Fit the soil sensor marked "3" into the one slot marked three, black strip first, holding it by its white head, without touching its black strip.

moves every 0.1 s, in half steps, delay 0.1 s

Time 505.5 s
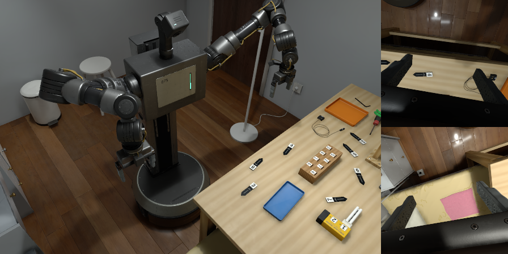C544 R452715414500600500584500555110e395636439 L618730551500600500584500555110e606645610

hold
B500500497
B500500488
B500500475
R497500499 B500500462
R496502499 L497498497 B500500451
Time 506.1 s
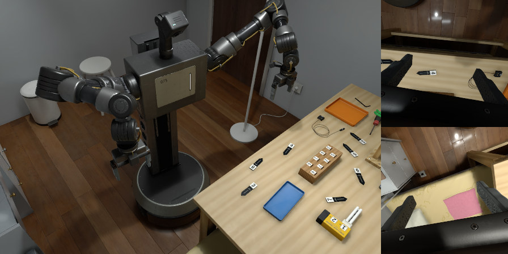C544 R446715415500600500586500551110e391635441 L617730545500600500586500551110e607645606

R496500499 B500500440
L499498496 B500500432
R498500501 L499500498 B500500425
R498500501 B500500421
B500500419
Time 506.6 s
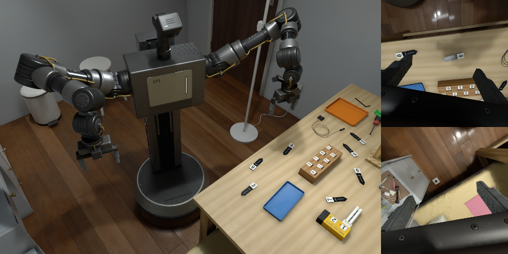C544 R413715424500600500595500530110e368636460 L610730510500600500595500530110e614645574

B500500418
B500500418
B500500424
B500500428
B500500435
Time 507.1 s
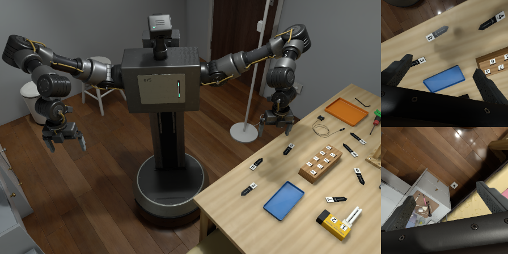C544 R374715446500600500600500499110e341636499 L588730469500600500600500499110e611645524

B500500445
B500500456
L503500501 B500500468
R504500499 B500500480
L503500501
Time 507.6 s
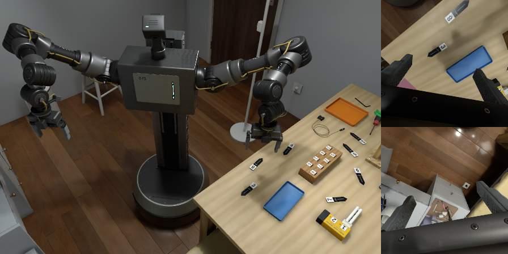C544 R359715460500600500599500486110e334636516 L575729453500600500599500485110e605645506

L503500503
R502498499
hold
R500500500
hold
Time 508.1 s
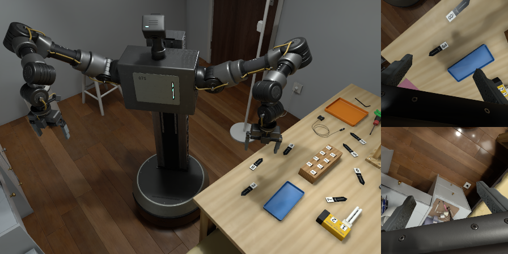C544 R359715461500600500599500485110e333635517 L574729452500600500599500485110e605645504

hold
hold
L501512497494508502489e504502507
L502526493488518502478e511510515
L501542489480528504500e526534521
L502552487479532507482
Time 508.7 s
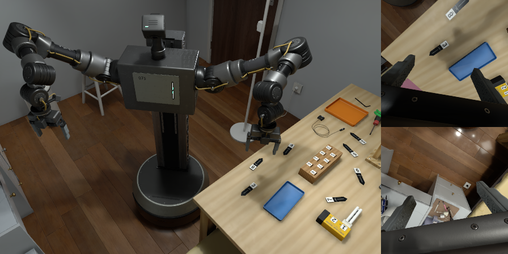C544 R359715461500600500599500485110e333635517 L574732452499600497598500480095e605646505

L502560487478536509500
L504566486476536510489
L502568487476536510500
L500570487478534511489e540606533
L498572488479536513500e526574536
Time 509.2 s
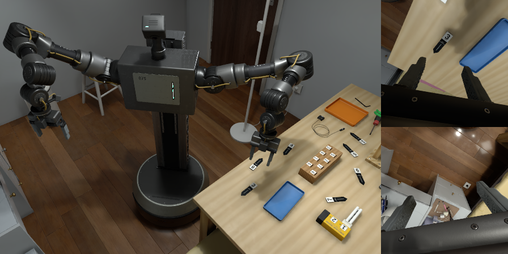C544 R359715461500600500599500485110e333636517 L575746449489597480588500453065e617666512

L496572489481536512500e514534529
L497574490482536514500
L498572494482534516500
L499560496484528516500
L499544498487522511500
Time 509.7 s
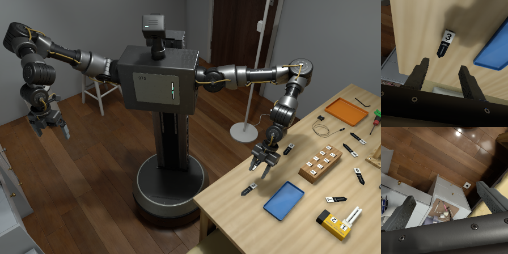C544 R359715461500600500599500485110e333636517 L574766446468590471568501427054e621678518

L500524500494512506500
hold
L500500500
hold
hold
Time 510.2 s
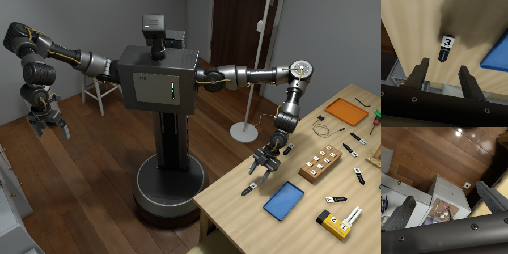C544 R359715461500600500599500485110e333635517 L574770446462587470562500422054e621679518

L500528500500500500492
L497556499
L497572499
L499564498
L500548500
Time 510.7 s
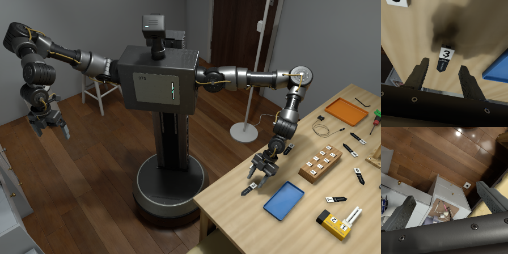C544 R359715461500600500599500485110e333635517 L574780445462587470562500422054e621684515

L501530502
L500514500
hold
hold
L501500502500500500467
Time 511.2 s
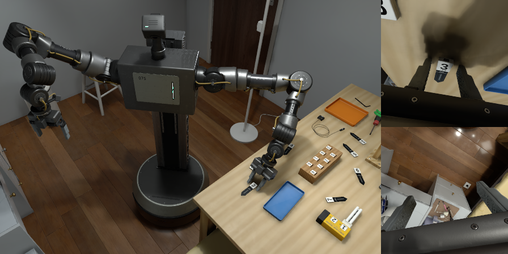C544 R359715461500600500599500485110e333635517 L574786445462587470562500422046e621689514

hold
hold
hold
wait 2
L500480500
L500460500
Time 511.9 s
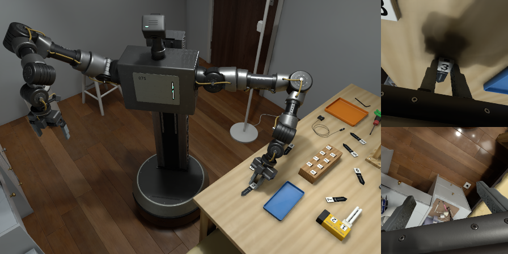C544 R359715461500600500599500485110e333635517 L574786445462587470562500422024e621689514

L499442498
L497442499
L500460500
L500482500
hold
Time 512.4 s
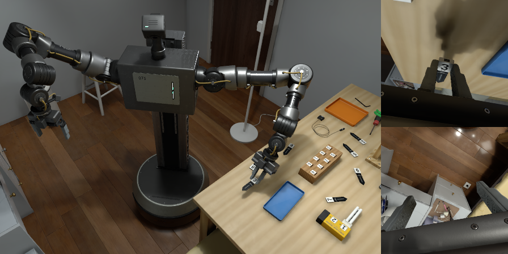C544 R359715461500600500599500485110e333635517 L574775445462587470562500422024e621682516

hold
hold
L511490509504508494500
L526480517510516486500
L547468527515526476500
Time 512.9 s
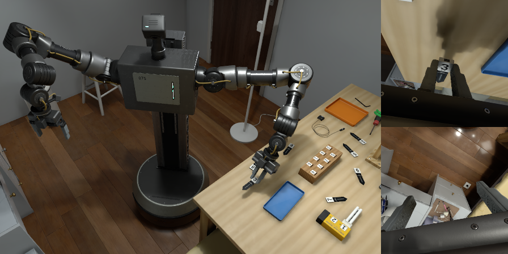C544 R359715461500600500599500485110e333635517 L574774446462588471561500421024e621681516

L562462537520534470500
L582458547520542464500
L600454556520546458500
L612456561517546455500
L618458561513544454500
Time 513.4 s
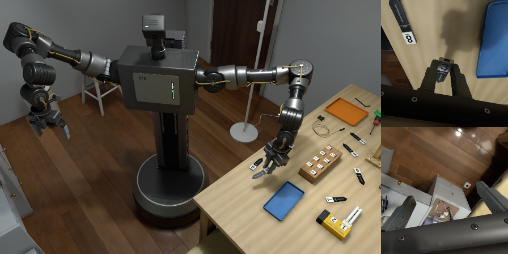C544 R359715461500600500599500485110e333635517 L593764456484599494532500405024e619673516

L623464561509544455500
L623468561507542456500
L622472559503542457500
L623472557500542456500
L623476555497542457500
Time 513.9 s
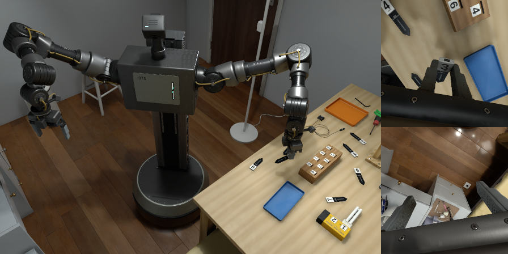C544 R359715461500600500599500485110e333635517 L620756469516599500500500400024e616659522

L620480554495542458500
L622484553490542457500
L622486551487544458500
L619490550480544458500
L614494547478546457500
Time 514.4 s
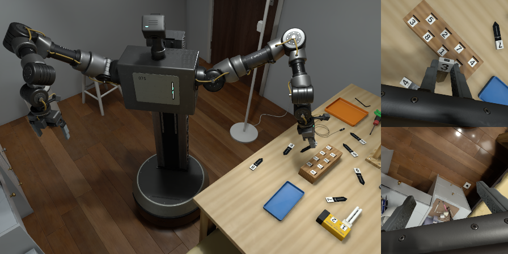C544 R359715461500600500599500485110e333636517 L649752481546587483465500406024e612651540

L606498544474546458500
L599502540472546459500
L579506531471542463500
L560510523473538469500
L540508514478530478500
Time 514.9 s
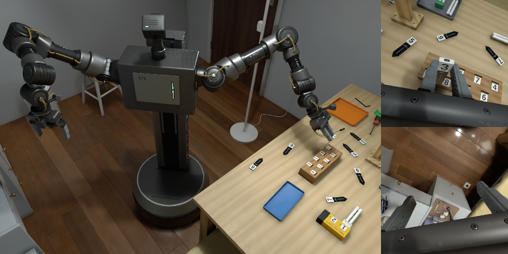C544 R359715461500600500599500485110e333636517 L675752492558560445431500427024e611666568

L524506509484522484500
L511506503491512492500
L504506501
hold
hold
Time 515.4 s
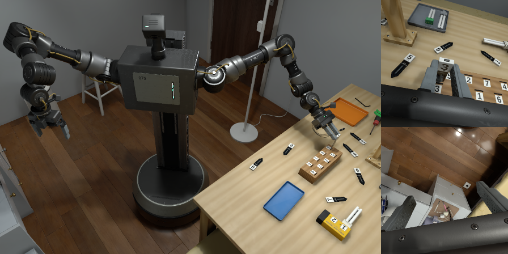C544 R359715461500600500599500485110e333635517 L680754493555549432422500437024e612674571

hold
L497500499
L498504501
L498506501497500499500
L498506501
L500508500
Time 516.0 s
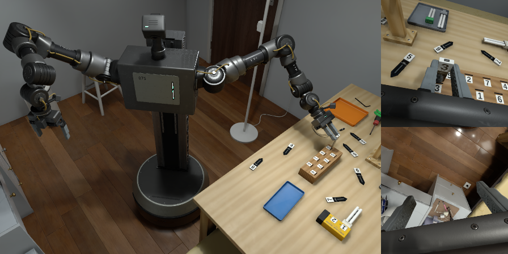C544 R359715461500600500599500485110e333635517 L679755493555549432422500437024e612674571

L500510500
L500514500
L502514499
L500512500
L500510500
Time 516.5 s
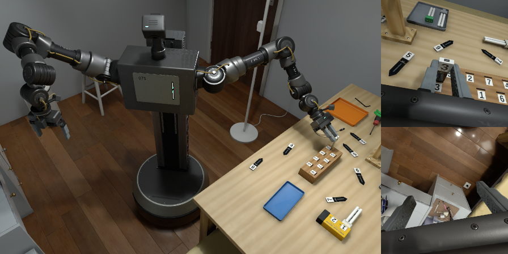C544 R359715461500600500599500485110e333635517 L679757493555548432422500437024e613677571

L498510501
L500512500
L500514500
L500514500
L500512500
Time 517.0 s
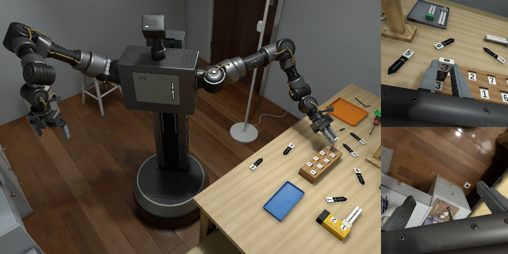C544 R359715461500600500599500485110e333635517 L679760493555548432422500437024e613679571

L498512501
L500512500
L500512500
L500512500
L500512500e501510502
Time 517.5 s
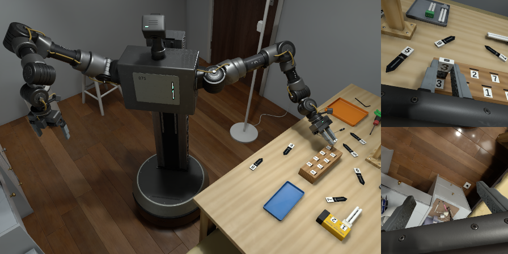C544 R359715461500600500599500485110e333635517 L679763493555548432422500437024e614681570

L500510500e501510502
L500508500e501510502
L498506501
hold
hold
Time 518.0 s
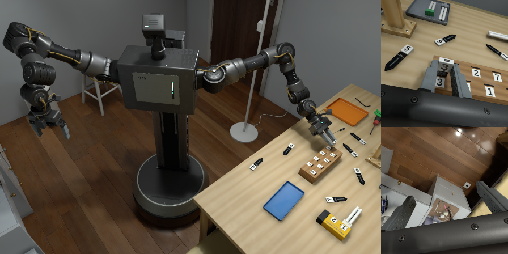C544 R359715461500600500599500485110e333635517 L679765493556547432422500437024e614684570

hold
L502502499500500500500
hold
hold
hold
L500500500
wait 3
L500500500500500500514
hold
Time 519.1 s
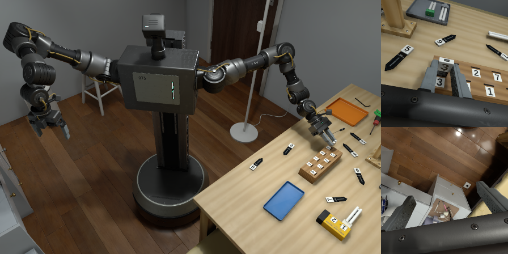C544 R359715461500600500599500485110e333635517 L679765493556547432422500437024e614684571

hold
hold
L500500500
hold
L499496503500500500522
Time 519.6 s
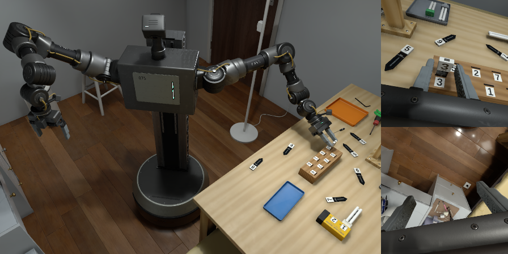C544 R359715461500600500599500485110e333635517 L679765493556547432422500437038e614684570

L491484511503500501500
L480464521
L469440535
L463424543
L465424543
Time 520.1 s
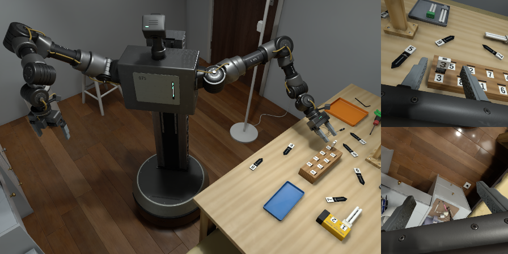C544 R359715461500600500599500485110e333635517 L675757498556548432423500437060e611677574

L471438534
L485466518
hold
L500500500
hold
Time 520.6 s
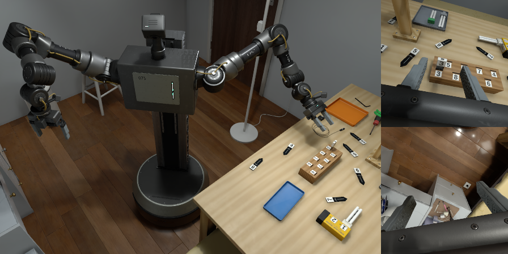C544 R359715461500600500599500485110e333635517 L671747504555548432422500437060e604665580

hold
hold
hold
hold
hold
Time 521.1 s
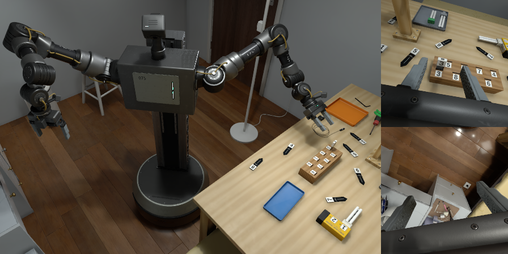C544 R359715461500600500599500485110e333635517 L671747504555548432422500437060e604665581

hold
hold
hold
hold
hold
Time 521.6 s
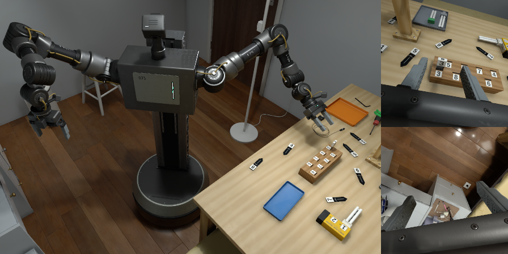C544 R359715461500600500599500485110e333635517 L671747504555548432422500437060e604665581

done
